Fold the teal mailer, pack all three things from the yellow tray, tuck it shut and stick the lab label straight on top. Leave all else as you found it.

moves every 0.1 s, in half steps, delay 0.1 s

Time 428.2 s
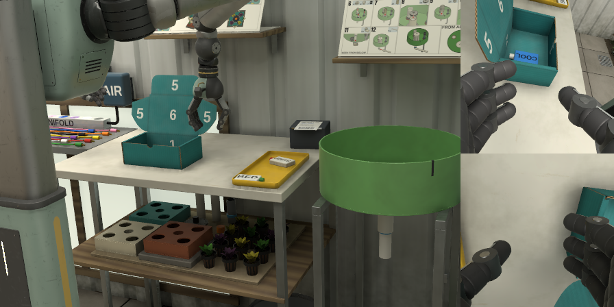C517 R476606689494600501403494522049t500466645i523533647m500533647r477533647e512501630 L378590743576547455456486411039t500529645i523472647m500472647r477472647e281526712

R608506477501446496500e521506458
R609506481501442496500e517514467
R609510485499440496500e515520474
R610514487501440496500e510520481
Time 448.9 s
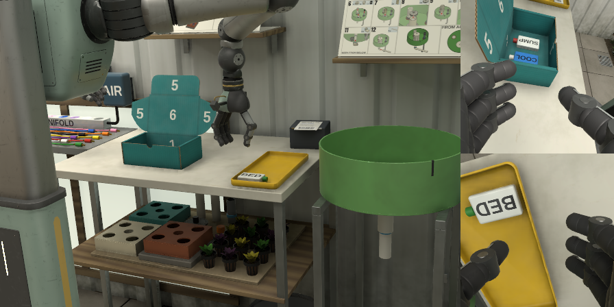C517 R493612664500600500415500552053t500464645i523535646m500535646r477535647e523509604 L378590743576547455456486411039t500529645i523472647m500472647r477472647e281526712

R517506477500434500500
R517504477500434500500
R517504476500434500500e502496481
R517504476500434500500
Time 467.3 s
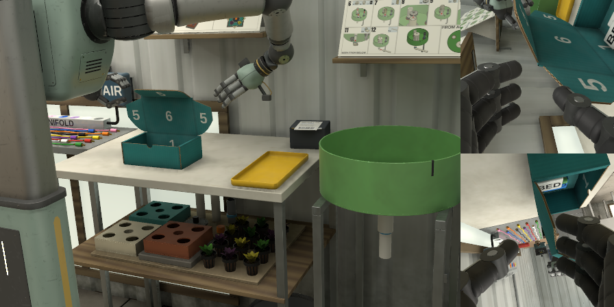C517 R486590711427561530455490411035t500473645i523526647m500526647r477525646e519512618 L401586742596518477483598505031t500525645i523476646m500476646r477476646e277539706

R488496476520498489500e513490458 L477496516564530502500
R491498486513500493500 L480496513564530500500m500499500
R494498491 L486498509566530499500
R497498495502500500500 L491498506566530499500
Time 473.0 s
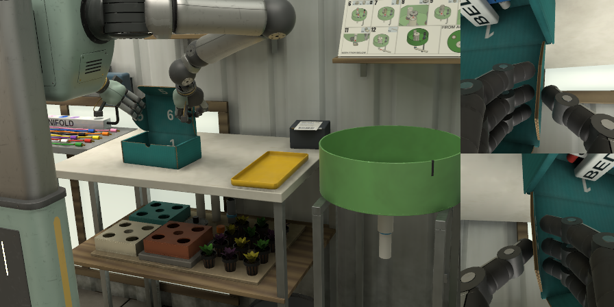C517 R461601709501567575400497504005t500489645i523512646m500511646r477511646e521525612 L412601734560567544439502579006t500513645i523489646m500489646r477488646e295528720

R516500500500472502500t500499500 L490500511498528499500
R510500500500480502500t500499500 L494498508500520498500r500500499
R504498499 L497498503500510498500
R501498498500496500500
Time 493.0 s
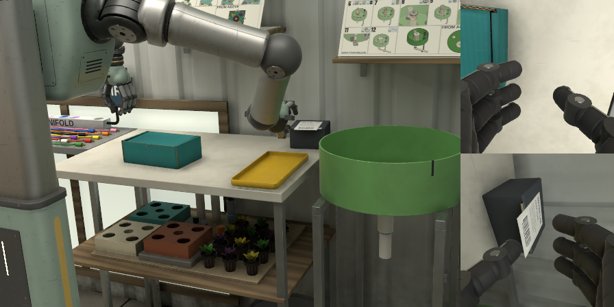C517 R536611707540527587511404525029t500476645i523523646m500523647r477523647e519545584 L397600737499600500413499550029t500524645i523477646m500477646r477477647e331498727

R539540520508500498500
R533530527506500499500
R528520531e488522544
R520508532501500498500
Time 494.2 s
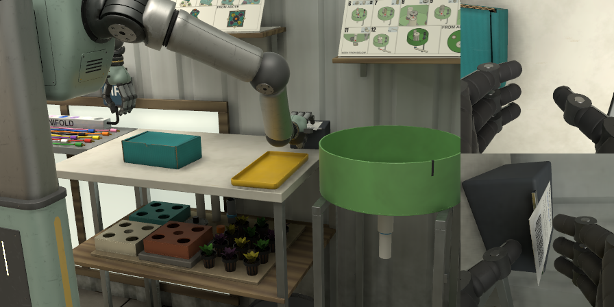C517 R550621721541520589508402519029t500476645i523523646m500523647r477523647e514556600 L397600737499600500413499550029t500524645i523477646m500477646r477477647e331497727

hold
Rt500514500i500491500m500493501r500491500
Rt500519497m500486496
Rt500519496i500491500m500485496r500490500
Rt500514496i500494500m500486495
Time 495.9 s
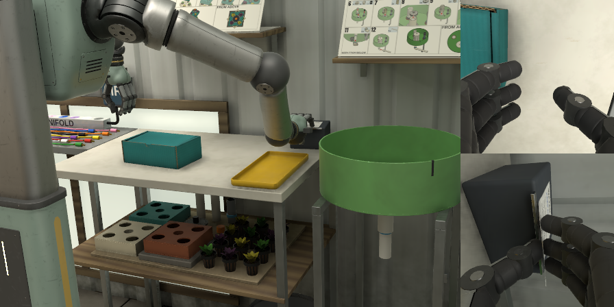C517 R549621721541520589508402519000t500498642i523512647m500511645r477513647e514556600 L397600737499600500413499550029t500524645i523477646m500477646r477477647e331497727

R501468506t500500498
R501460506t500500497r500497499
R499454506t500499496r500499499
R499448502e515470492
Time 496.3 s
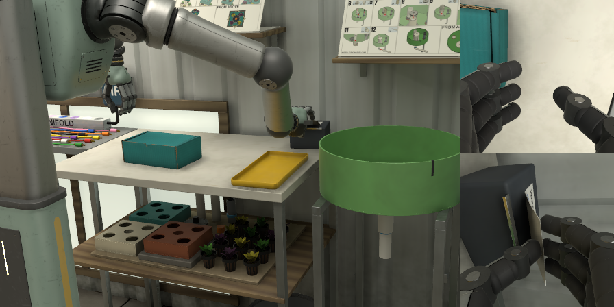C517 R550614723541520589508402519000t500495642i523511647m500508645r477511647e516553598 L397600737499600500413499550029t500524645i523477646m500477646r477477647e331497727

R497444497t500507495
R496440491t500512496
R492440481
R486438466
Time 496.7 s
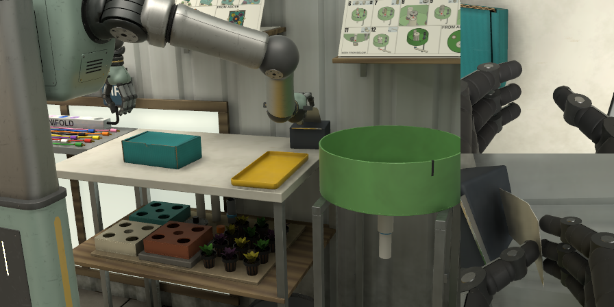C517 R550600721541521589508402519000t500495641i523511647m500508644r477511646e520544592 L397600737499600500413499550029t500524645i523477646m500477646r477477647e331498727

R483444455
R484458457
R486474466
R492488481
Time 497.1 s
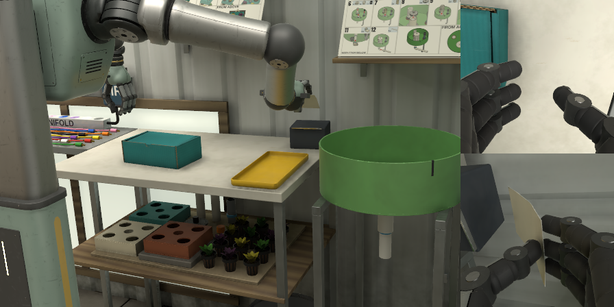C517 R546592712541521589508402519000t500496642i523511647m500509645r477511646e521538582 L397600737499600500413499550029t500524645i523477646m500477646r477477647e331498727

hold
hold
hold
R482496492500494500500
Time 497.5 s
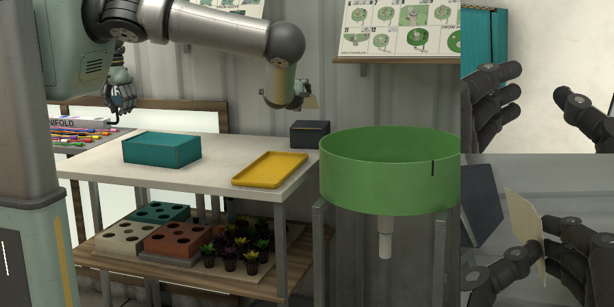C517 R546591712541521589508402519000t500496642i523511647m500509645r477511646e521538581 L398600738499600500413499550029t500524645i523477646m500477646r477477647e331498727

R461494484500484500500
R436494474500472500500
R417492468500462500500
R404492469500456500500
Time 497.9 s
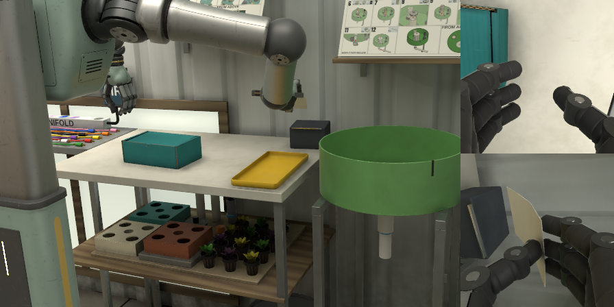C517 R536591708527521594505402520000t500496642i523511647m500509645r477511646e521536577 L398600737499600500413499550029t500524645i523477646m500477646r477477647e331498727

R399494472500456502500
R396498477500456502500
R395498483502456500500e501490498
R397498489502456500500
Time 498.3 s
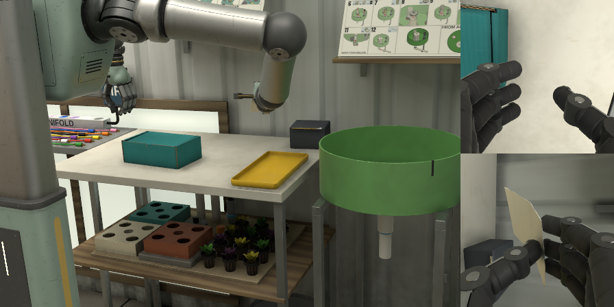C517 R514590703495521598499402521000t500496642i523511647m500509645r477511646e521532570 L397600737499600500413499550029t500524645i523477646m500477646r477477647e331498727

R398496493500456500500
R395500498500456500500
R394500502500456500500
R396502504500456500500
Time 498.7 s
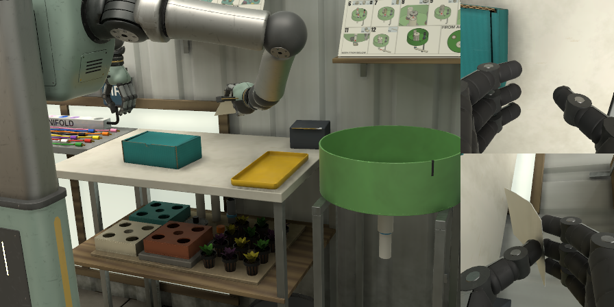C517 R491590702464520591492402519000t500496642i523511647m500509645r477511646e521532572 L397600737499600500413499550029t500524645i523477646m500477646r477477647e331498727

R397502506500456502500
R397502509500456502500e504514563
R396504514500458500500
R396506520500462498500
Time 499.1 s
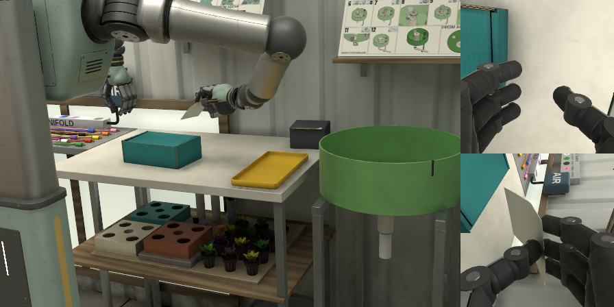C517 R465592704434520572487402515000t500496642i523511647m500509645r477511646e522536585 L397600737499600500413499550029t500524645i523477646m500477646r477477647e331498727

R398508522500468498500
R410512527500478498500 L503504495502500501500
R423516530498488499500 L510512491503502503500
R441524528497496497500e483522561 L522520489503502505500
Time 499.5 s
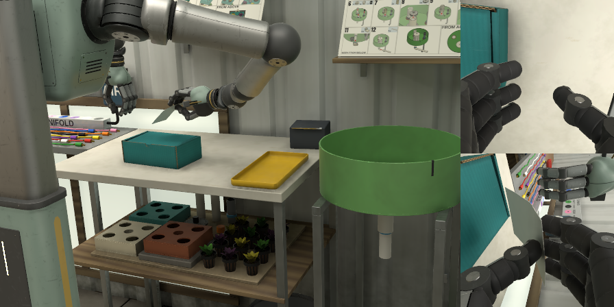C517 R447594710423520560484402512000t500496642i523511647m500509645r477511646e521540597 L398601737498600501414498550029t500524645i523477646m500477646r477477647e332498727

R454530523497498497500e485516551 L530526487506502507500
R473536515494500493500 L526524488506502507500
R489540505493502489500 L516516490503502505500
R500536498491500486500
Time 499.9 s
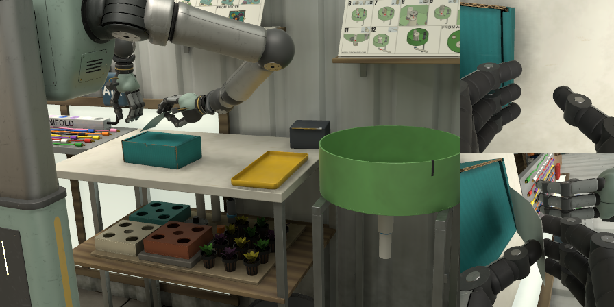C517 R439603714423527558479404516000t500496642i523511647m500509645r477511646e518543608 L404607735493600504415491552029t500524645i523477646m500477646r477477647e343501727

R503534495488500484500 L499500496
R507528494488500484500
R508524492491500486500
R509516494493500489500
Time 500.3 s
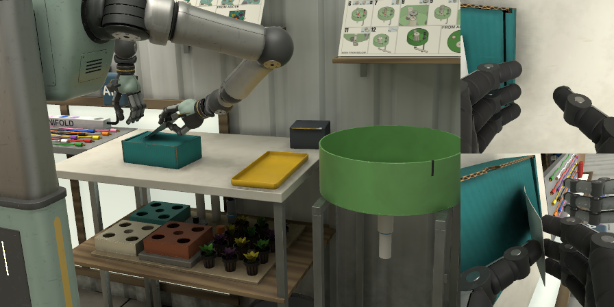C517 R441609713426538556470408523000t500496642i523511647m500509645r477511646e518542610 L404607734493600505415491552029t500524645i523477646m500477646r477477647e344501726

R504510493494500493500
hold
R500500498500500498500
R500498498500500498500
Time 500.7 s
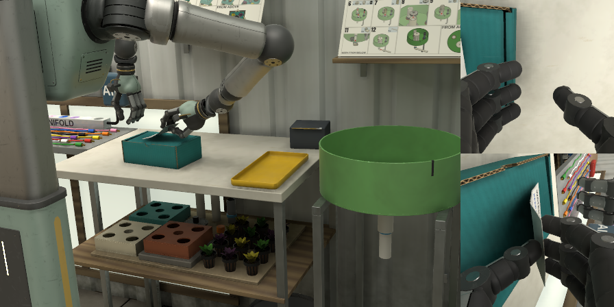C517 R442611713428543555466410526000t500496642i523511647m500509645r477511646e518541610 L404607734493600505415491552029t500524645i523477646m500477646r477477647e344501726

hold
R498498499 L500498498
L509500494
L520504487
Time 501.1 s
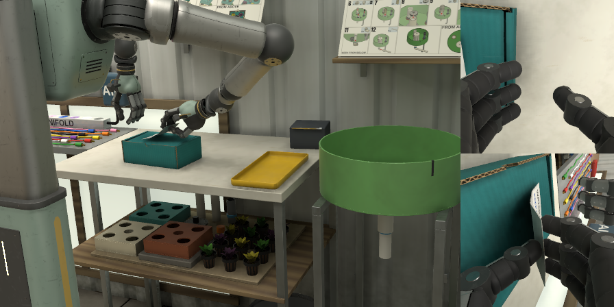C517 R442611713428544554465410526000t500496642i523511647m500509645r477511646e518541610 L405607734493600505415491552029t500524645i523477646m500477646r477477647e345501726

L536510477
L548516468
L552522467
L545524471
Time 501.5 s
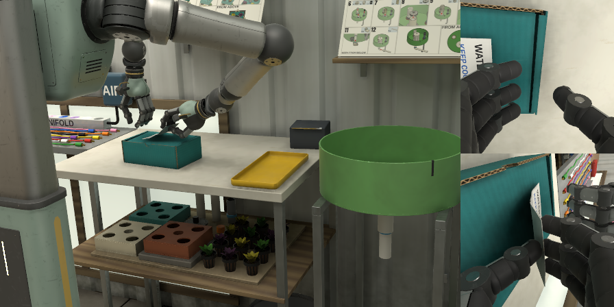C517 R442611713428544554465410526000t500496642i523511647m500509645r477511646e518541610 L413610729492600504415491552029t500524645i523477646m500477646r477477647e351503725

L532528478
L519530485
L506528492
L500524498e512514497
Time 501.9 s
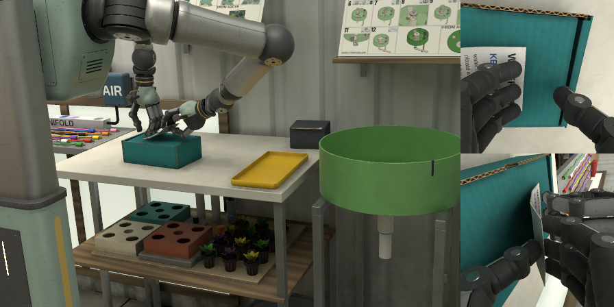C517 R442611712428544554465410526000t500496642i523511647m500509645r477511646e518541610 L420617725492600504415491552029t500524645i523477646m500477646r477477647e360509724

L498516499e508508498
L496514499r500498501e508506498
L494514499500500502500e506506499
Lr500496502e506510499
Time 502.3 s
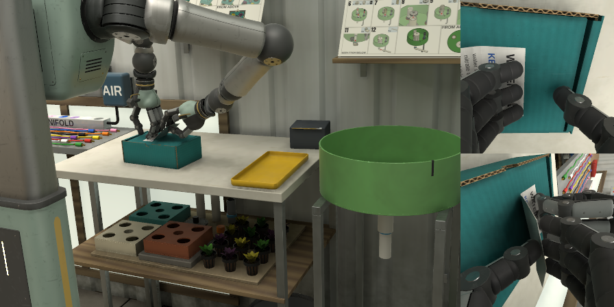C517 R442611712428544554465410526000t500496642i523511647m500509645r477511646e518540611 L420618725494600505415492552028t500524645i523478646m500479645r477480645e361509723

R500498500 Li500498501m500497502r500495503
Lr500494503
Rt500507497m500490496 Lm500496502r500493503
Rt500502499m500497499 Li500497501m500496502
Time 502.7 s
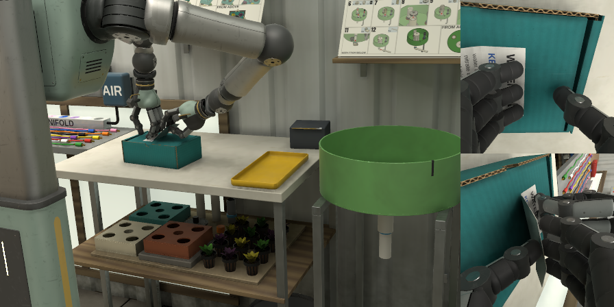C517 R442611712428544554465410526000t500496642i523511647m500509645r477511646e518541611 L421618725494600505415492552028t500524645i523478646m500479646r477480645e361509724

Rt500499500m500501500 Lm500496502r500492503
Rt500498500i500501500m500502500r500501500 Lm500495502r500491503
Rt500498500i500502500r500502500 Li500497502m500495503
Rt500498500m500502500r500502500 Lr500490504
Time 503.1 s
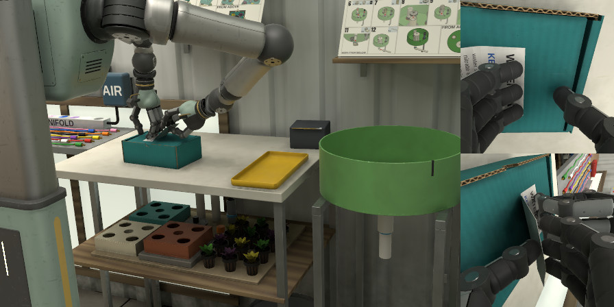C517 R442611712428544554465410526000t500494642i523512647m500511645r477512646e518541611 L420618725494600505415492552028t500524645i523478646m500479646r477480645e361509724

Rt500496500i500504500m500503500r500504500 Li500497502m500494503r500490504
Rt500489501i500507500m500507500r500507500 Li500497501r500489503
Rt500482502i500509500m500510501r500510500 Lr500489503
Rt500480502i500508500m500510501r500509500 Li500497500m500494502r500489503
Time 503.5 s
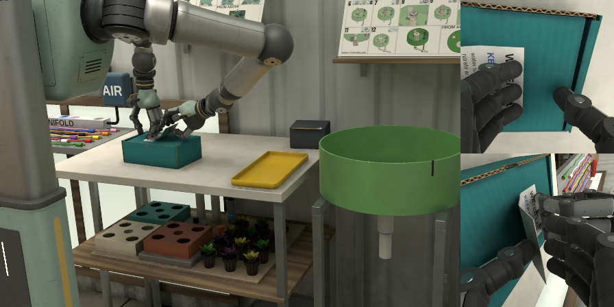C517 R442611712428544555465410526010t500488643i523517647m500515645r477517646e518541611 L420618725494600505415492552028t500524645i523477647m500478647r477479646e360509724

Rt500482501m500506501r500505500 Lr500488503
Rt500487501i500502500
Rt500490501
R498502499 Lm500493502r500487503
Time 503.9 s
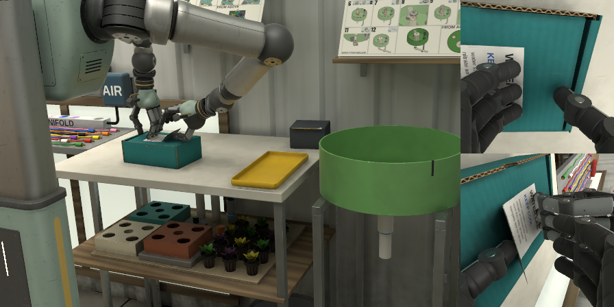C517 R442611712428544555465410526034t500471644i523523647m500523646r477523646e518541611 L420618725494600505415492552029t500524645i523476647m500478647r477479646e360509724

R501502496t500496501
R506500492t500499501 Lr500486503
R512500489t500502501
R520500487t500505500 Lr500486503
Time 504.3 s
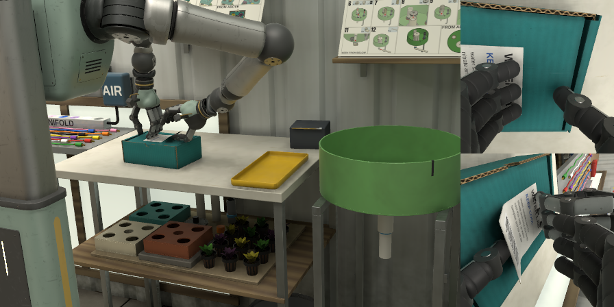C517 R443611712428544554465410526039t500466646i523523647m500523647r477523646e518540610 L420618725494600505415492552030t500524645i523475647m500477647r477478646e360509724

R525500484t500506499 Li500501500
R530498481t500507499
R534498480t500508498 Li500502500m500499501r500492503
R531496483t500509498 Lm500503500r500496502
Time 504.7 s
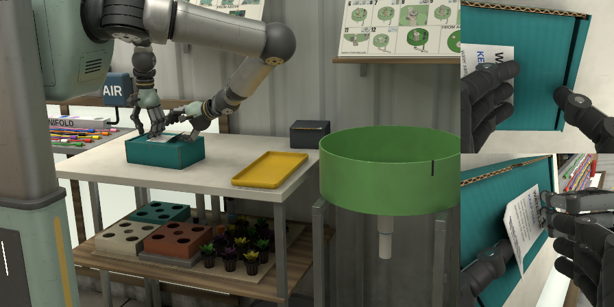C517 R447611709428543554466410526036t500469646i523523647m500523647r477523646e519540607 L421617725496600505415494552038t500524645i523476647m500468648r477468648e360509724

R525496486t500509498 Lm500506500r500501502
Rt500509497 Lm500506499r500508501
Rt500509497 Lr500513501
Rt500509497 Lm500503499r500516500
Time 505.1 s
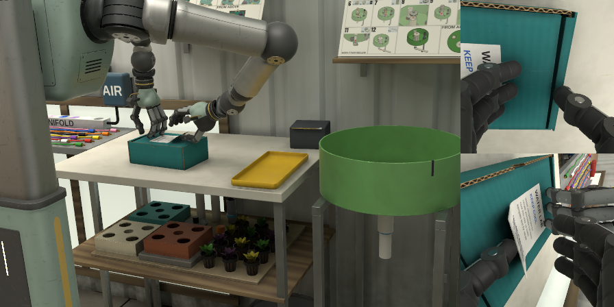C517 R450612707428543554466410526033t500472646i523523647m500523647r477523646e520539604 L421617725497600505415495553032t500524645i523477647m500475648r477461648e359509724

Rt500509497 Lm500502499r500519500
Rt500509496 Lr500522499
R506494499497498495500e502484510 Lr500524498
R502496501493494489500 Lr500523497
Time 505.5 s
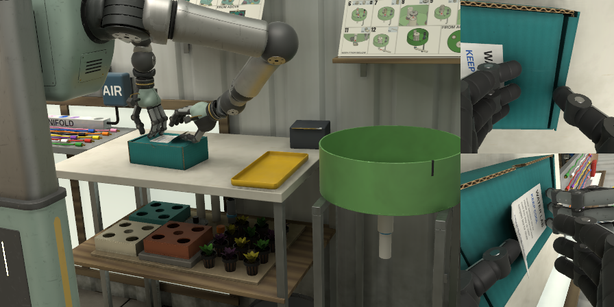C517 R450612707428543554465410526029t500476645i523523647m500523647r477523646e520539604 L421617725497600505415494553030t500524645i523477647m500477647r477470648e359509724

R497498503488490482500t500503498 Lr500517497
R490502502484488475500t500501500
R489502505481490470500t500498501 Lr500497500
R489504505481494470500t500497501 Lr500490501
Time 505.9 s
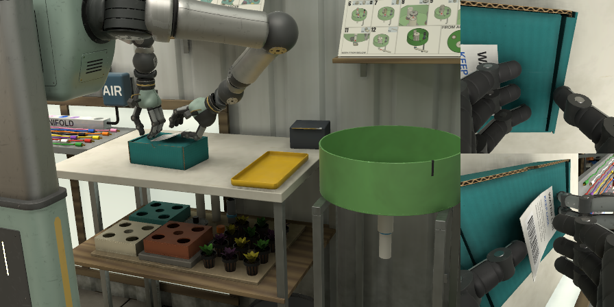C517 R450612707432558544451419531024t500481642i523523647m500523647r477523646e520533609 L421618725495600504415493552030t500524645i523477646m500477646r477488645e360509724

R493502504480496468500t500496502 L488512501m500501501
R498502499481498470500t500496502 Lr500493501
R503502495483500471500t500496502 Lr500495501
R507504494486500476500t500497501e487470540 Li500502500r500495501
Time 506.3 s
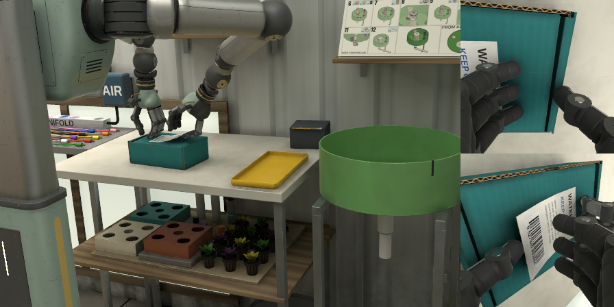C517 R450613707446577533434437541028t500477644i523523647m500523647r477523646e518526619 L421618725494600504415493552031t500524645i523476647m500476646r477480645e361509724

R513500493492500485500t500497501 Lm500502501r500494501
R518498490497500495500 Lm500502502r500494502
R514500489 Lm500503502
R509500494t500499500
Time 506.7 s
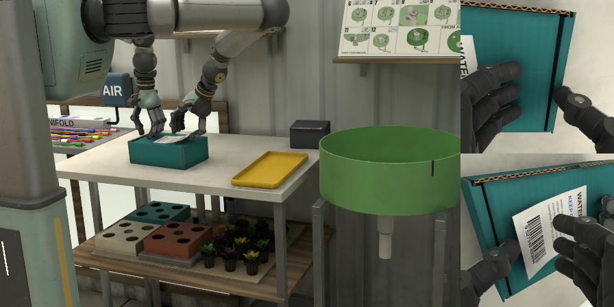C517 R454614705453584529429445544030t500475645i523523647m500523647r477523646e518522622 L421618725494600505415493552031t500524645i523478647m500476647r477478646e361509724

Lr500495502
Rt500501499 Li500499500m500503501
R496498501 Lr500495502
hold
